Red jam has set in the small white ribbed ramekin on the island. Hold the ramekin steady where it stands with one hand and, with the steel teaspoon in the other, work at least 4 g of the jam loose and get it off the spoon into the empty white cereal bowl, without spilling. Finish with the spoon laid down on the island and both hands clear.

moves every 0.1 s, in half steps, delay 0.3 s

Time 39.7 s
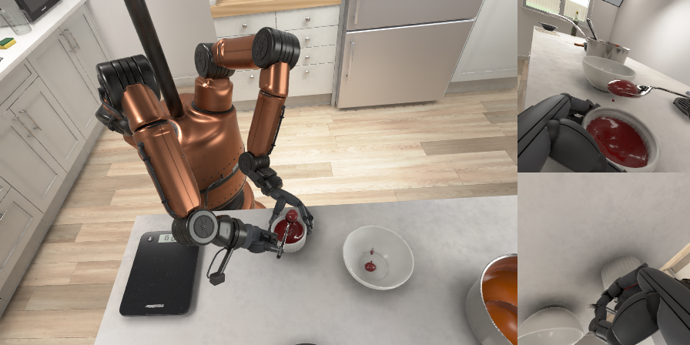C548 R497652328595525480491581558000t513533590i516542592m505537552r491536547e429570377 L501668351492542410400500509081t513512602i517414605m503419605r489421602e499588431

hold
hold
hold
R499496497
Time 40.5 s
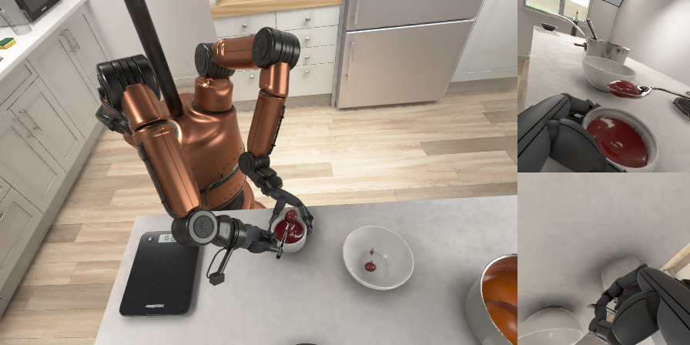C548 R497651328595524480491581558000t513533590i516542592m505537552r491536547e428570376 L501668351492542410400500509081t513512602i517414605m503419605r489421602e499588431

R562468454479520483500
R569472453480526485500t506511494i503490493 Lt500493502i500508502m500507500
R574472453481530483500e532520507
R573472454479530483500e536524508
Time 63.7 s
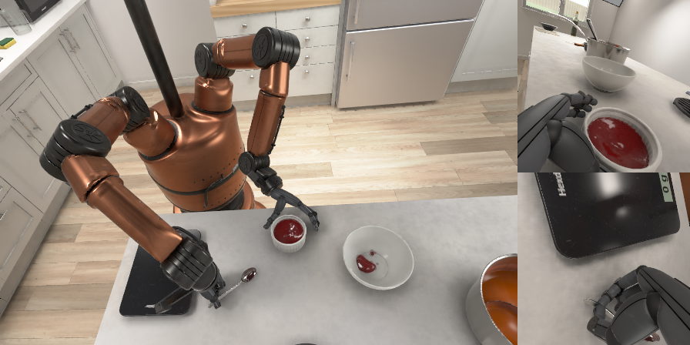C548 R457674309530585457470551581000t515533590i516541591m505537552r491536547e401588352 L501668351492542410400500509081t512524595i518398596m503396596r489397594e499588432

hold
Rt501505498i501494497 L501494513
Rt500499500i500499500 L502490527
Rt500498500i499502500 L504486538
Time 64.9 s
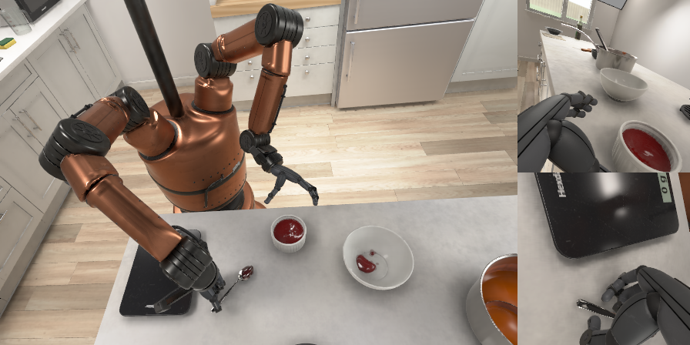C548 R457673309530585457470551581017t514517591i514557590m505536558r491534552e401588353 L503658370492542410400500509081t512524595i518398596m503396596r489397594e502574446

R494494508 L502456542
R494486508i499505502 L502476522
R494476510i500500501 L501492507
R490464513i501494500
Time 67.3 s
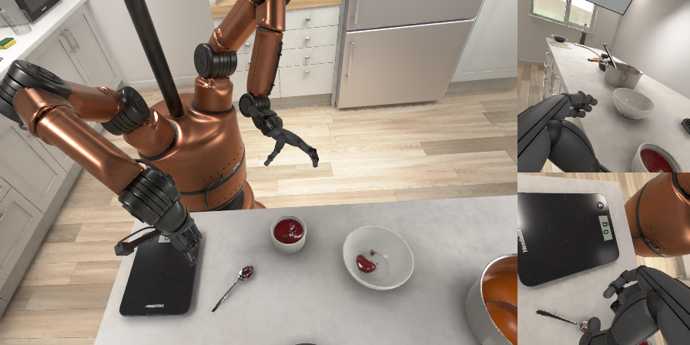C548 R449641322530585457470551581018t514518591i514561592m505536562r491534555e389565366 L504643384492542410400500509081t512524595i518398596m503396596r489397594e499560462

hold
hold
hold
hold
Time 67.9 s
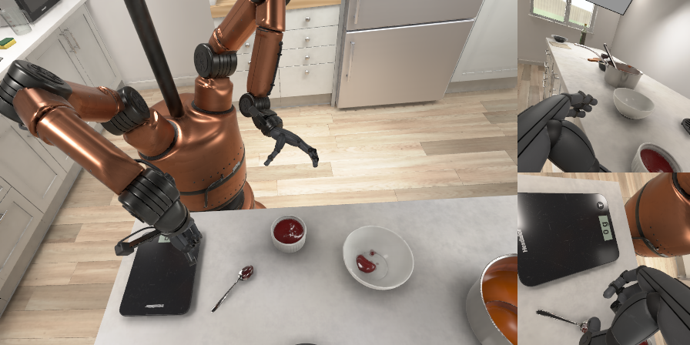C548 R449641322530585457470551581018t514518591i514561592m505536562r491534555e389565366 L504643384492542410400500509081t512524595i518398596m503396596r489397594e499560462

done
